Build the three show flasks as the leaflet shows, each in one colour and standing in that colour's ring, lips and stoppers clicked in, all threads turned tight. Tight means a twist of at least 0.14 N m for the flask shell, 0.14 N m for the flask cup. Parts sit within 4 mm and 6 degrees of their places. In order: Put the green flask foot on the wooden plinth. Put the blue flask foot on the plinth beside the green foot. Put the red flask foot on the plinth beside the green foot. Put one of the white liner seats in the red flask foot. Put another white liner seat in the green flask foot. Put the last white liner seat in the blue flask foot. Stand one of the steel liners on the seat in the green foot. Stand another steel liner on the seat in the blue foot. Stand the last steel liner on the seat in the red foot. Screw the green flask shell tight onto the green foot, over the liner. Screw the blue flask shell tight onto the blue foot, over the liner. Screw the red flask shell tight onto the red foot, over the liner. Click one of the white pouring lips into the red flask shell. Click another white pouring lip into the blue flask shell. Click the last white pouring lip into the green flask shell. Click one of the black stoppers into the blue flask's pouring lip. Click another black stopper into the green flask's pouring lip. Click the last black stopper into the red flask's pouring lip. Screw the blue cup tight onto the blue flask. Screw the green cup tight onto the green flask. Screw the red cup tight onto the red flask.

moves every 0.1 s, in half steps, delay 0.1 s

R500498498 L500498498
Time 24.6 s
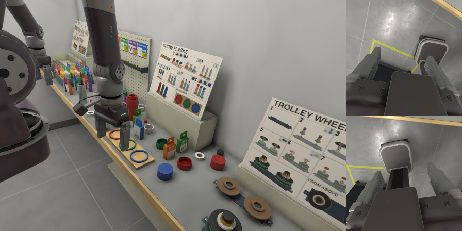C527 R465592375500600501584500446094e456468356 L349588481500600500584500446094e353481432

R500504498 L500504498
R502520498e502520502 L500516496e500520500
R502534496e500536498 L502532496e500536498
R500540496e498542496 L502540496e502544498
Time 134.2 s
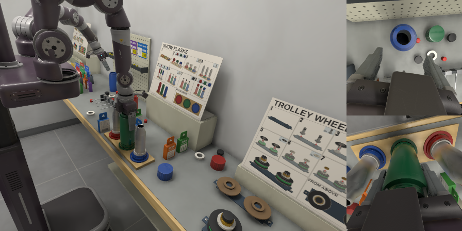C527 R463617441505600503433501574071e447492432 L385602622536591518545500410087e355514552

R498508496
R498506496
R500502498
hold
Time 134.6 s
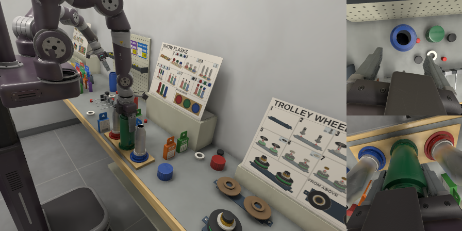C527 R463619441505600503433501574071e447493432 L385602622536591518545500410087e355514552

R500500498
hold
R500498498
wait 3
R500500498500500500514
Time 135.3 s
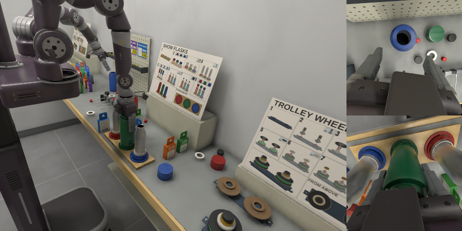C527 R463619441505600503433501574071e447493432 L385602622536591518545500410087e355514552

hold
hold
hold
L500498498
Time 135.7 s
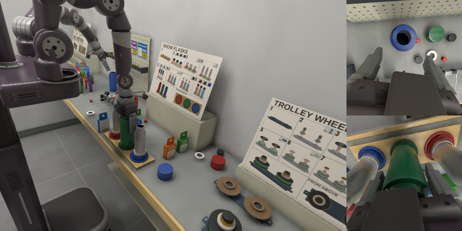C527 R463619441505600503433501574085e448494432 L385602622536591518545500410087e355514552

R498498496498500504500 L506512502
R496498496495498510500 L516530505
R498500498494464508500 L527552511
R500502498498418504500 L533564516
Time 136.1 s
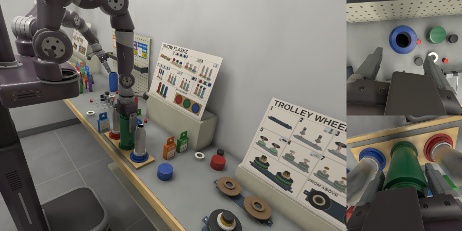C527 R462619441500600501431500572085e451493434 L387606623536592518545500410087e356518553

R500500496502392502500 L533572516
R498498496502386500500 L531570516
R498498496502386500500 L525556513
R500500498500386500500 L519542509
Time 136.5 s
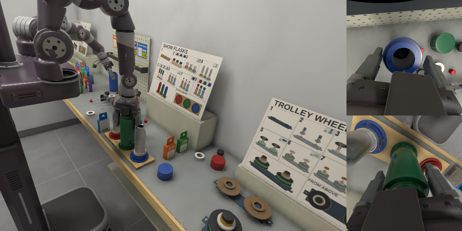C527 R462619441500600500400500503085e451493434 L394622626536592517544499410087e360535556

R500500498500388502500 L512522505
R500500498502386502500
R500498496502386502500
R500498496502386500500
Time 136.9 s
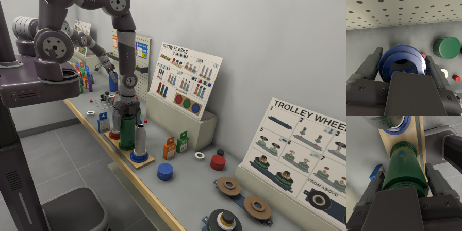C527 R462619441499600499430499428085e452493435 L396626628536592518545500410087e362544556

R500500498502388500500
R498500498500386502500
R500500496500386502500 L500498498
R502498498502388500500
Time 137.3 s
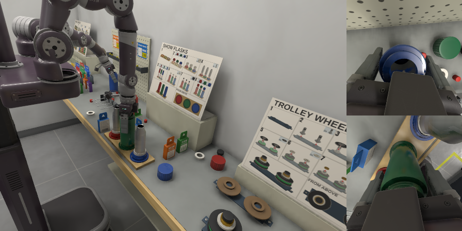C527 R462619441500600499507499400085e454493436 L396626628536591518545500410087e362543556

R500498498502388500500e490502497
R500498498500388500500
R500498498500386500500
R500498498500386500500
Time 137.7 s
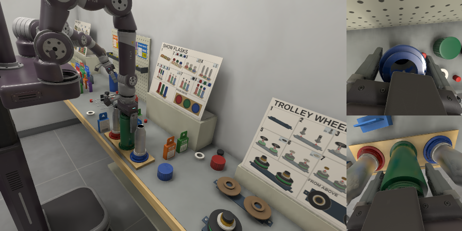C527 R462619441500600499578499437085e453493436 L396626628536591518545500410087e362544556

R500500498502386500500
R500500498502388500500
R500500498500388500500
R500498498500388500500
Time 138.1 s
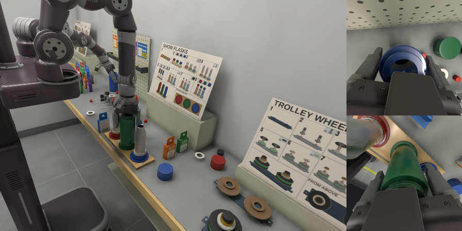C527 R462619441501600500599499516085e453493436 L396626628536591518545500410087e362544556

R500498498500388500500
R500500496500388500500
R500500496502386500500
R500498498502386502500
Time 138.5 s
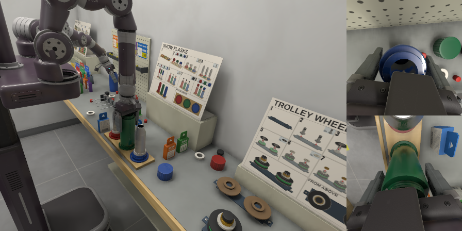C527 R462619441501600500555499584085e453493436 L396626628536591518545500410087e362544556

R500498498500388500500
R500500498500388500500
R498500498502388500500
R498500496502390502500
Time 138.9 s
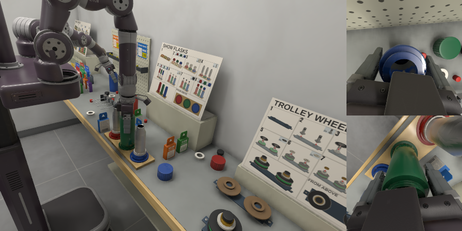C527 R462619441500600501475499597085e454493436 L396626628536591518545500410087e362544556

R500498496500424500500
R500498498500470500500
hold
R500500498
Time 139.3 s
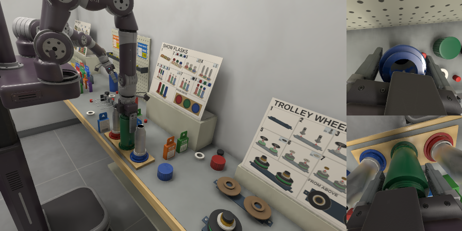C527 R462619441499600500435499576085e455492436 L396626628536591518545500410087e362543556

R500500496500504500473
R500500496500536500500
R500498498500576500500
R500498498500600498500
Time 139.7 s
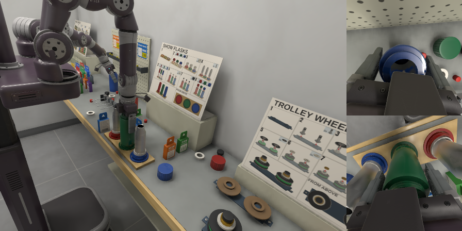C527 R462619441499600501450499586085e455493436 L396626628536591518545500410087e362543556

R498500498500606498500
R498500498500606500500
R498502496500606500500
R500506496500606500500
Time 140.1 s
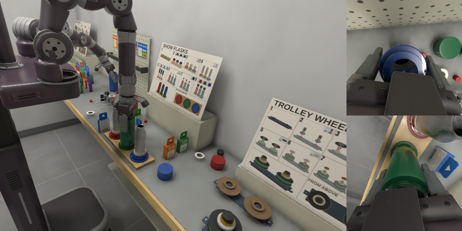C527 R462619441501600501525499597070e454493435 L396626628536591518545500410087e362543556

R500512496500606500500
R500514496498606502500
R500516496498606502500
R500516496498604500500
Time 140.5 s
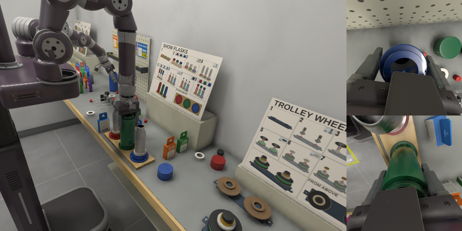C527 R462619441501600500586499551070e454493436 L396626628536591518545500411087e362544556

R498516496498604500500
R500516496498606500500
R500518496498606500500
R500516496498606500500
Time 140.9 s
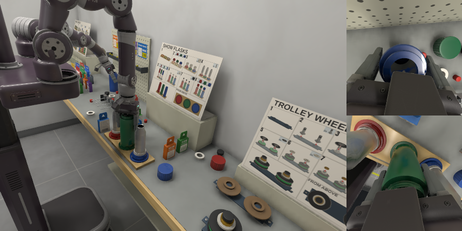C527 R462619441501600500597499476070e454493436 L396626628536591518545500410087e362544556

R500516496498606502500
R500516496498606502500
R498516496498606502500
R498514496498604502500
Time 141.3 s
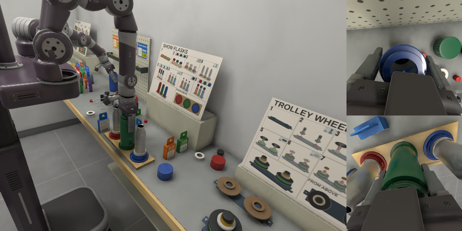C527 R462619441501600500552500415070e455493436 L396626628536591518545500410087e362544556

R498516496498604502500
R498516496498606502500
R498516496498606502500
R498516496498606502500
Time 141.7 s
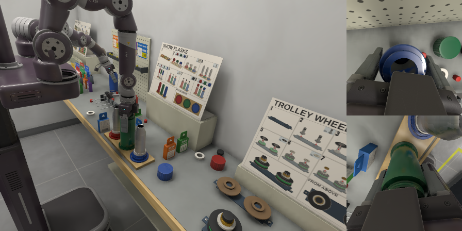C527 R462619441500600500477500403070e454493436 L396626628536591518545500410087e362544556

R498516496498606502500
R498516494498606502500
R498516494498604502500
R498518496498604502500
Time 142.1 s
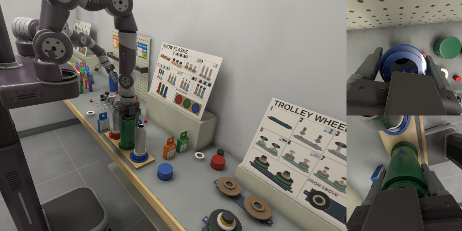C527 R463619441500600500415500447070e455493436 L396626628536591518545500410087e362544556

R498518496498604502500
R498516496500572502500
R498516494500532502500
hold
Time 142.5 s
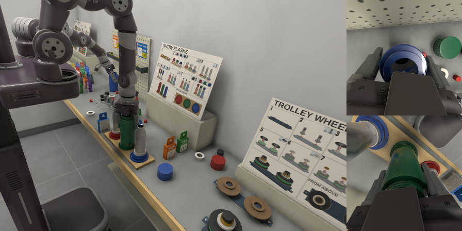C527 R462620441500600501400500504070e454493436 L396626628536591518545500410087e362544556

hold
hold
hold
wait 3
Re500516500
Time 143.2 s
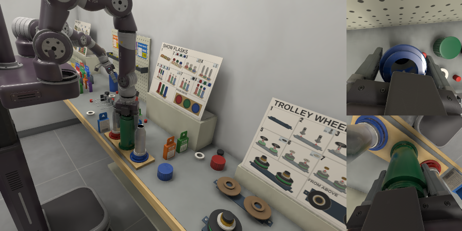C527 R462620441500600501400500506070e454493436 L396626628536591518545500410087e362544556

Re506516504
Re506516504
R498514494500498502514e504514502 L502498496502500500469
R498506494e504506502
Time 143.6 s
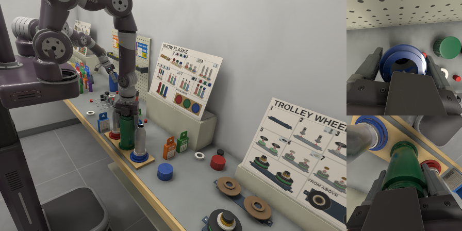C527 R462620441500600501400500506070e454493436 L396626628536591518545500410087e362544556

R502490496500488502500 L500492494500500500500
R498486498500448500500 L497476488
R498494498500408500500 L495460476
R498498496500390500500 L491450452
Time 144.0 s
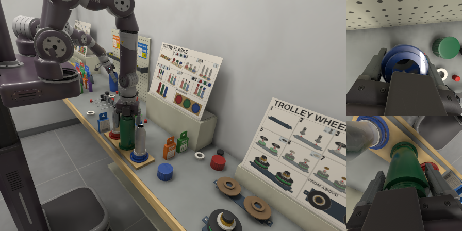C527 R462619441499600500400499490084e455493436 L396625627536591518545500410072e362540556

R500500496502386500500 L490448428500502500500
R500500496502386500500 L489448416498504500500
R500500496500388500500 L490452418498506500500
R500500498500388500500 L490460426
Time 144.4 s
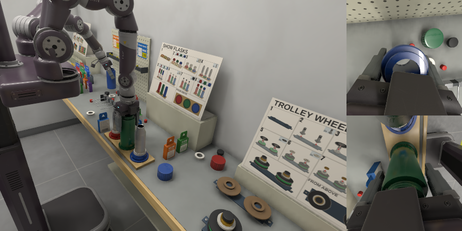C527 R462619441500600500439500420084e455493436 L394615615537591519544501410072e361520550

R500494500500398500500 L493468438498500500500
R500470498500438502500 L496480460498488500500
R498444498 L499490480498476500500
R498418498500498502500 L499496488498468500500
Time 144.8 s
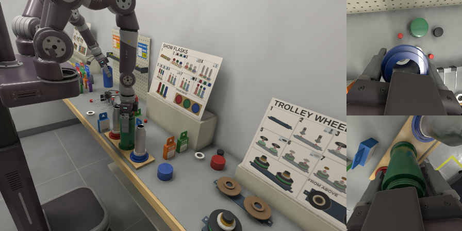C527 R462617441500600499504499400084e456490437 L393608603537591520546501411072e360508542

R498406502 L497494490500464500500
R497412512500500500500 L497496488500464502500
R493426524500494500500 L499496488500462502500
R490438539498490500500 L499496490500462500500
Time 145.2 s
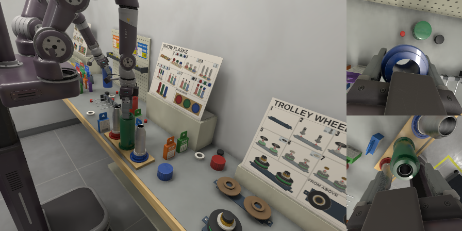C527 R462598442500600500506500400084e455472438 L392608601530591527567500425072e362504540

R487446555498486500500 L497496488500462500500
R484456573498480500500 L495496488500462500500
R479464589500476502500 L495496488500464500500
R477470599500474502500 L497498486500470500500
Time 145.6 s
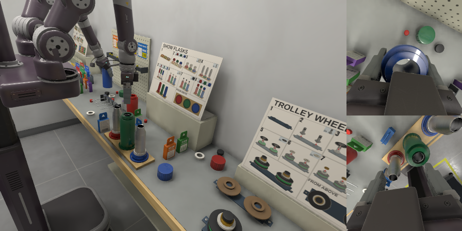C527 R460587453501600499518499402084e444463441 L392607599522591535585500447072e366499539

R478474603502472502500 L501498478500478500500
R478478603502472502500 L505498452
R476482603502472500500 L510496423500504500500
R476488601502472502500 L512496399500514500500
